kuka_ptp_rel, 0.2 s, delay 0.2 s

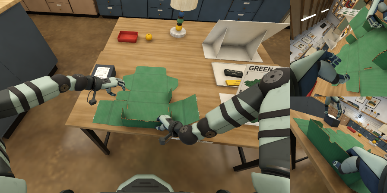R joints 103 27 24 128 -17 48 -45, 397 -61 28, 2 37 -93, 97 22 11, 0, tips 19 40 100, 16 48 104, 4 46 102, -10 42 100. L joints 89 51 71 92 17 -16 -103, 557 134 105, 15 -28 -95, -46 83 -31, 44, tips 13 -11 104, 18 -67 105, 3 -68 105, -11 -68 102. Torso joints 721. Base. Head 0 54. Camera 123 -1 664, 58 0 -81, 0 -100 0

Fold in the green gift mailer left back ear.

R: PTP_REL {A1 4.13, A2 0.37, A3 0.48, A4 3.49, A5 3.45, A6 0.61, A7 3.34}
L: PTP_REL {A1 -1.69, A2 8.00, A3 -0.31, A4 4.53, A5 -0.98, A6 -3.18, A7 -1.60}
L: GRIP(43.7)
